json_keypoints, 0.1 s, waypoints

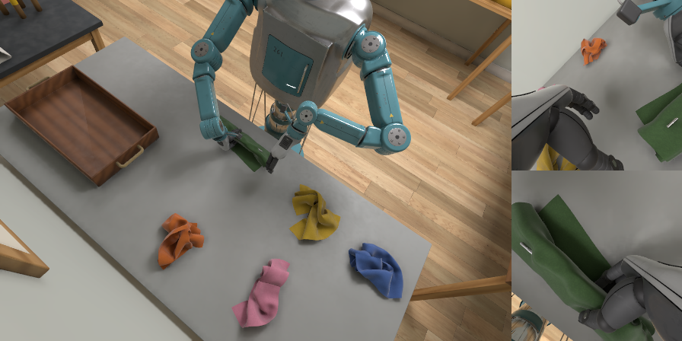R 382 -24 835, -92 -1 -40, 40 0 -92, 20, tips 16 25 125, 21 61 126, 4 59 127. L 414 186 911, -9 0 -100, -100 -1 9, 80, tips 15 0 124, 21 -94 126, 4 -94 125. Base. Camera 949 357 1792, -44 -20 -87, -60 79 12
{"right": {"points": [492.0, -23.0, 882.6, 373.9, -24.0, 853.3, 389.8, -23.9, 816.7], "thumb": [16.5, 25.2, 125.1], "index": [21.4, 61.1, 125.6], "middle": [3.5, 59.0, 126.9]}, "left": {"points": [425.7, 186.9, 1030.8, 364.8, 186.1, 916.0, 463.9, 186.9, 906.6], "thumb": [14.9, 0.4, 124.5], "index": [21.3, -94.2, 125.7], "middle": [4.1, -94.2, 125.4]}, "base": [0.0, 0.0, 0.000]}

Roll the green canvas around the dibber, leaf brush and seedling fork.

{"right": {"points": [492.0, -22.3, 884.6, 377.3, -23.5, 847.0, 387.8, -23.3, 823.8], "thumb": [16.3, 39.7, 122.0], "index": [20.9, 52.6, 122.8], "middle": [4.4, 50.8, 123.5]}, "left": {"points": [427.0, 186.4, 1030.4, 365.2, 185.6, 916.2, 463.9, 186.5, 905.9], "thumb": [15.0, 0.5, 124.5], "index": [21.2, -94.4, 125.7], "middle": [4.2, -94.4, 125.4]}, "base": [0.0, -0.6, 0.000]}
